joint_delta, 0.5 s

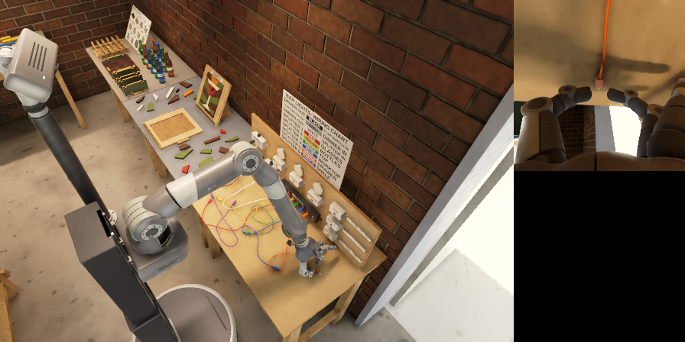R joints 1 72 -23 93 -34 1 12, 625 -298 874, 21 -41 -89, 95 29 10, 24, tips 0 -25 158, 30 125 157, 0 23 160, -30 125 157. Torso joints 986. Base. Camera 19 -713 2280, 38 56 -74, 83 -56 0

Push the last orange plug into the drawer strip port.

R503533509455519546516501t500500500i500500500m500500500r500500500 B500500500
